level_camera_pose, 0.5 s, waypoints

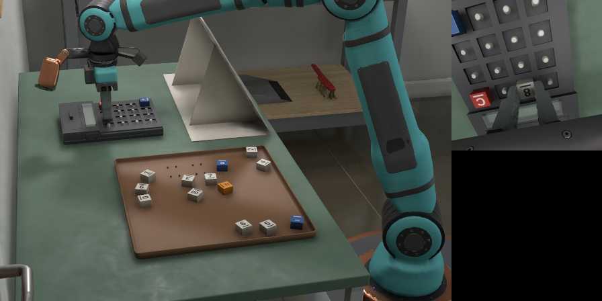R -266 745 1613, 0 100 0, 25 0 -97, 22. Base. Camera 791, 1 46 89, 100 -2 0
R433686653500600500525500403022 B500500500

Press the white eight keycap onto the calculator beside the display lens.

R434685653500600500525500403037
